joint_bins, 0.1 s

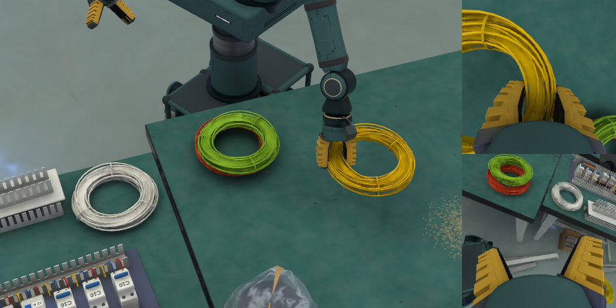R joints -12 30 -11 129 91 29 0, 490 -31 219, 31 69 -66, 93 -8 35, 87. L joints 34 38 -31 93 54 16 123, 418 683 120, 32 30 -90, 72 -69 3, 40. Torso joints 130. Camera 1498 1326 1443, -51 -47 -72, -67 74 -1

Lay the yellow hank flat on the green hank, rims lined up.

128 128 128 128 128 128 128 254 124 121 135 141 130 117 123 86 128
